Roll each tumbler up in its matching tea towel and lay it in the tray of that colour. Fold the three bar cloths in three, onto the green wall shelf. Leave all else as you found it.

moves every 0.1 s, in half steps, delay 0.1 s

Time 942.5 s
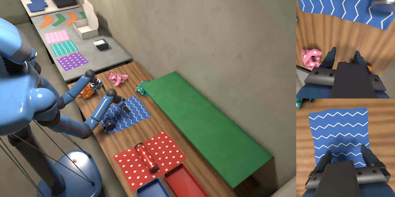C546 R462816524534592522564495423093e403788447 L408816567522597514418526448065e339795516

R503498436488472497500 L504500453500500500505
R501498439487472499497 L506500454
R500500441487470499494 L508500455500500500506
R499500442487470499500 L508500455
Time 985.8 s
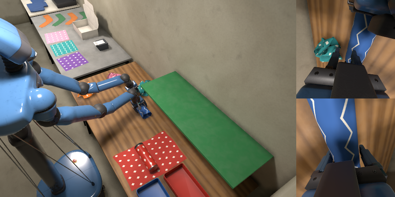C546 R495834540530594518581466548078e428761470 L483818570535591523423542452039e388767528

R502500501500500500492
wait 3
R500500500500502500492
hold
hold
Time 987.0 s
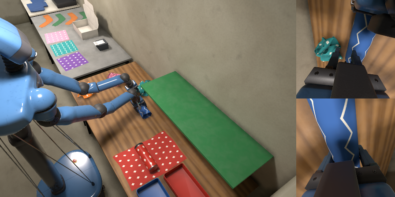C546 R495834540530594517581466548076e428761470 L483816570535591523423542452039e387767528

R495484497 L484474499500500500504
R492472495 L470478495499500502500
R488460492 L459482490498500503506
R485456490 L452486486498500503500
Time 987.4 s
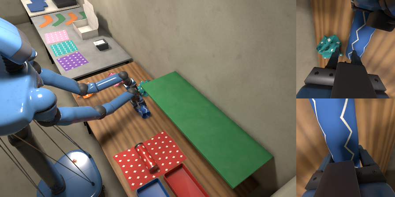C546 R494831540530594517581466548076e427764468 L479811570535591522423541452043e385770528

R481452488 L450490485
R478448479502498501500 L450494482499500502500
R476448470 L450496482498500503500
R477452462502498501500 L450498482
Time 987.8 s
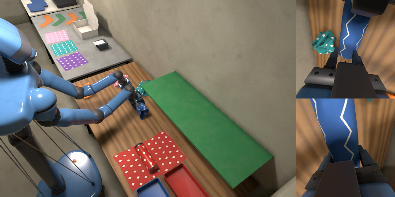C546 R490821537530594517580465548076e423770464 L468809566534592521422540451045e377777526

R479458458500496500500 L454498483499500502503
R482468465 L464500486
R487478475 L473500490499500502500
R494490487 L487500494
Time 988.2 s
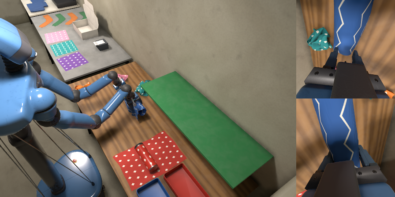C546 R486812528530594518579465550076e419777458 L459808563532592520422538451048e370782523

R498496496
hold
R500498500502500501500
hold
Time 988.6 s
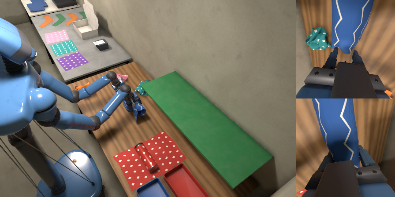C546 R485811527530594518580466550076e418777457 L457809562532593520421538451048e369783523

hold
hold
hold
hold
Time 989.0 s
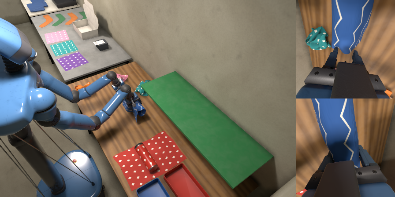C546 R485811527529594518580466550076e418777457 L457808562532593520421538451048e369783523

hold
hold
hold
hold
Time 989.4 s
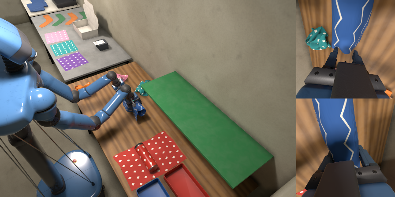C546 R485811527529594518580466550076e418777457 L457808562532593520421538451048e369783523

hold
hold
hold
hold
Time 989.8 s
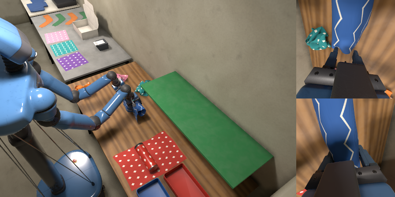C546 R485811527529594518580466550076e418777457 L457808562532593520421538451048e369783523

R489496481 L483500489499500502500
R481496459 L466504476498500503500
R474494436 L450506463498500503500
R470492421 L439508454497500505500
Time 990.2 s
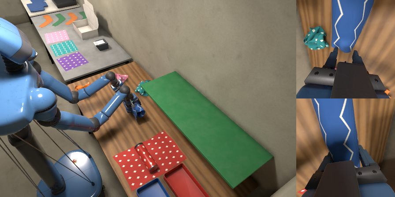C546 R483811523529594518580466550076e416780454 L454809560531593519421536450048e367785521

R471494415 L434510451497500505500
R474496414 L436514452497500505500
R480496413 L437518455496500507500
R481498414 L437518455496500507500
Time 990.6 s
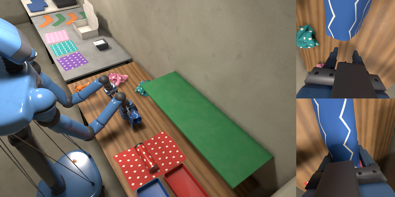C546 R477810504529594518579465550076e409788442 L440811550528595517420533450048e356791516

R486498415 L435518453496500507500
R488498411 L436520452495500508500
R492498412 L438524453495500511500
R495498411 L439526454494500510500
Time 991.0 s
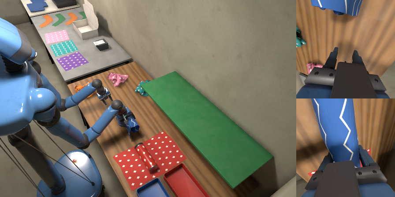C546 R474810485529594518579465550076e402793430 L426816539522596514418526449048e344795510

R500498412 L438530456494500510500
R502498411 L438534456494500510500
R506498413 L441534455494500510500
R506498416 L443534459494500510500
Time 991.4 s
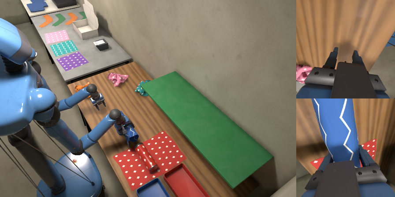C546 R474810466529594518580465550076e396796421 L412822529515598510417518448048e332797506

R507498433 L455528466495500508500
R508498455 L469520478497500505500
R504498479 L485510490498500503500
hold
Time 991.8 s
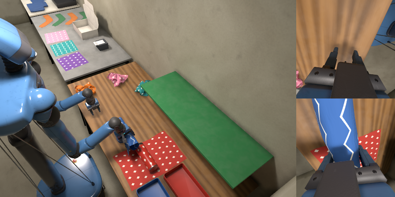C546 R475810451529594518580465550076e394796418 L402829522509599506416511447048e323797504

R500498500 L500500500
hold
hold
hold
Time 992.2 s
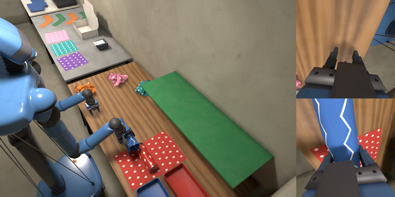C546 R475810450529594518580466550076e394796417 L402829522509599506416510447048e323797504

B500497500
B500491500
B500483500
B501475500
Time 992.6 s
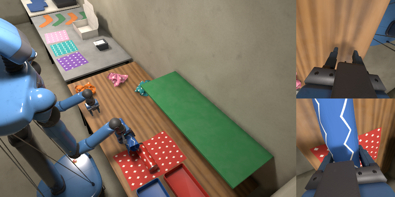C546 R476810449529594518580466550076e394796416 L402829521509599505416510447048e324797503

R502500494 B501469499
B501463499
B501458500
R498498499502500501500 B501453500
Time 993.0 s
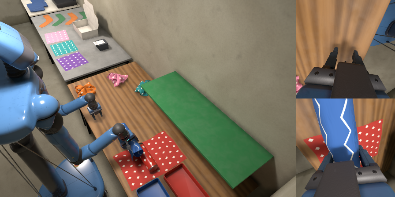C546 R483810438529594518580466550076e402796405 L410829509509599506416510447048e331797492

B501449500
R501498498 B501445499
B501442499
B501441499
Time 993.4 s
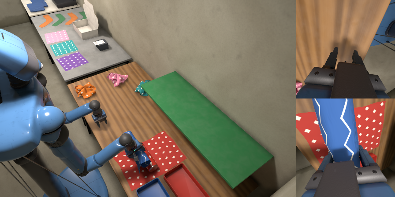C546 R496810419529594518580466550076e414796386 L422829491509599506416510447048e343797473

B502440500
B502441500
B501442500
B501443499
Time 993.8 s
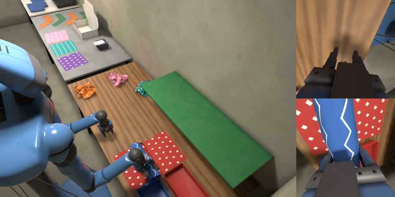C546 R511810396529594518580466549076e429796364 L438829468509599506416510447048e358797451

B501445499
B501449500
B501454500
B501459500
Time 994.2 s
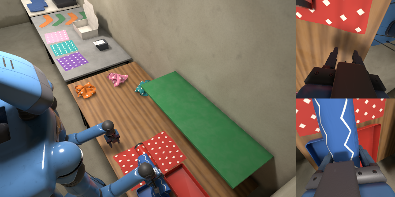C546 R524810376529594518580466549076e442796344 L451829448508599506415510448048e372797431

B501464499
B501470500
B500476500
B500483500
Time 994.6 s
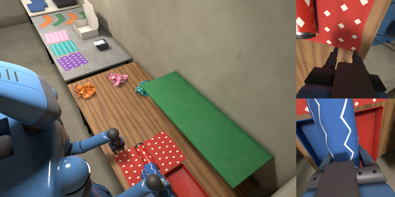C546 R533810362529594518580466549076e451796330 L460829434508599506415510448048e381797417

B500491499
R496496502
hold
hold
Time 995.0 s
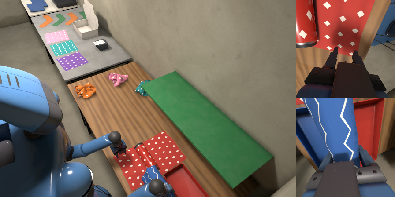C546 R536810357529594518580466549076e454796326 L463829430508599506415510448048e383797413

hold
hold
hold
hold
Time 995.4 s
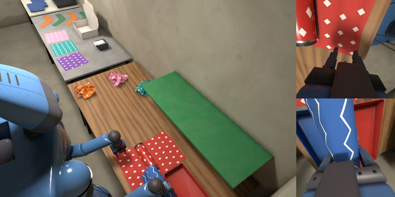C546 R535810358529594518580466549076e453796326 L462829431509599506415510448048e383797414

hold
hold
hold
hold
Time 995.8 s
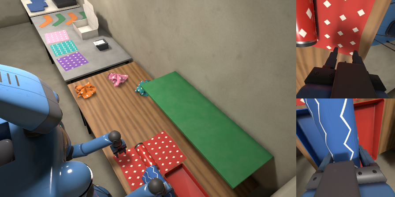C546 R535810358529594518580466549076e454796326 L463829430509599506415510448048e383797413

hold
hold
hold
hold
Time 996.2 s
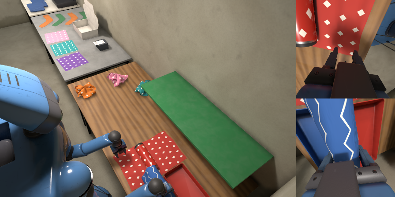C546 R535810358529594518580466549076e454796326 L463829430509599506415510448048e383797413

hold
R501498498
R510498485
R521498471501500503500
R535500456500500504500
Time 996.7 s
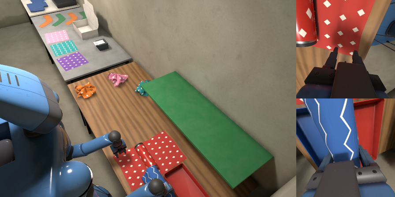C546 R536810357529594518580466549076e454796326 L463829430509599506415510448048e383797413

R544502445498500503500
R545508441497500505500
R541516443497502505500
R527524458495502508500
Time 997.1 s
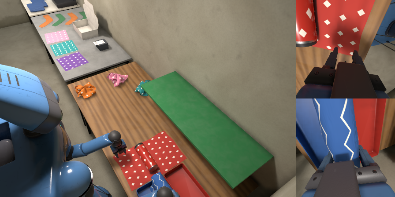C546 R545811345526595517581469550076e461795325 L463829430509599506415510448048e383797413

R510530476494500510500
R503534488494500510500
R498534492494500510500
R491532492494500510500
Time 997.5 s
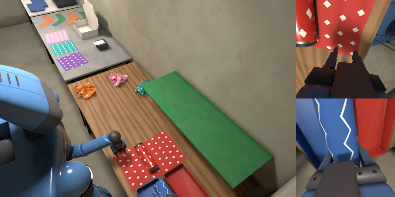C546 R549818339519597512583477550076e465794325 L463829430509599506415510448048e383797413

R485528490495500508500
R480524487495500508500
R476520485496502507500
R475514487496500507500
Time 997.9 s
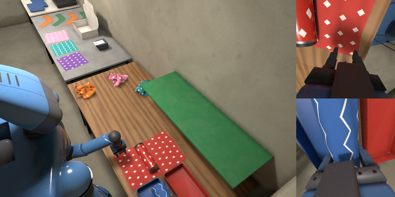C546 R546825337512599508584485552075e464794325 L463829430509599506415510448048e383797413

R475512487496500507500
R476512485498500506500
R478510486498500506500
R478508486498500506500
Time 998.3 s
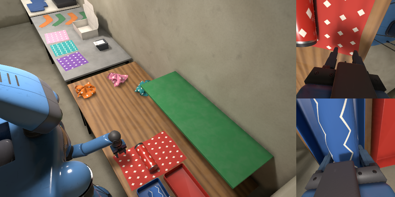C546 R541829333508600505585491552075e461795324 L463829430509599506415510448048e383797413

R480510487497500505500
R482512491497500505500
R485510493497500505500
R490508494497498505500
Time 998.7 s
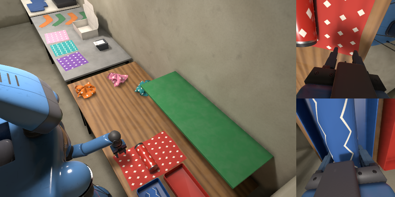C546 R537831331504600503586495552075e458796323 L463829430509599506415510448048e383797413

R493508496
R498506496497500501500
R498504499
R498504499
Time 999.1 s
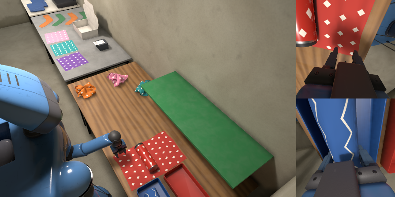C546 R535833330501600502585498552075e458796323 L463829430509599506415510448048e383797413

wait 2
R498502499499500502490
R498502499500500500519
R498502499498500499500
hold
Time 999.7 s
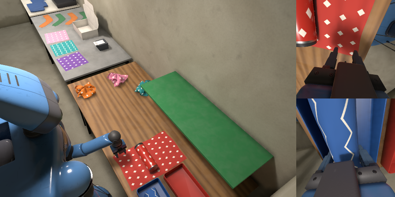C546 R535833330501600502586498552075e458796323 L463829430509599506415510448048e383797413

hold
hold
hold
hold
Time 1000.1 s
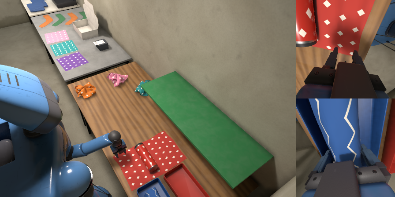C546 R535833330502600501586498552094e457796323 L463829430509599506415510448048e383797413

hold
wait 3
R499498502
hold
hold
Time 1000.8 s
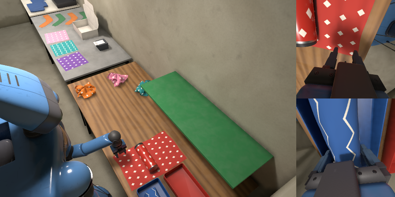C546 R535833330502600501586498552094e457796323 L463829430509599506415510448048e383797413

hold
R500492500502498497500
R502482501504498493500 L498502499
R502472501505500492500 L497504498499500502500
R500466500506500490500 L497506498
